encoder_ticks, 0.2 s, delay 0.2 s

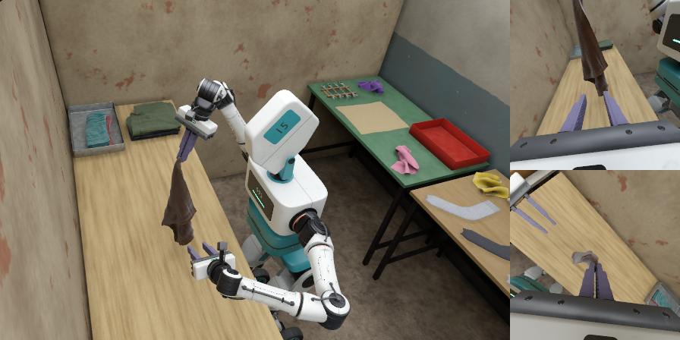R joints 151 16 -98 66 -55 110 19, 417 -96 1291, 34 -2 -94, 53 -82 20, 5. L joints 111 67 -100 105 152 -59 -67, 438 125 1071, 4 -88 -47, -100 0 -8, 41. Torso joints 281. Base. Camera 717 876 2134, -39 -64 -66, -89 43 11
3771,2229,931,2801,1425,3296,2263,5,3315,2813,905,3243,3780,1375,1282,41,281,0,0,2048

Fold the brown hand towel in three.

3772,2226,930,2798,1425,3297,2267,6,3315,2813,905,3243,3780,1375,1282,41,281,0,0,2048
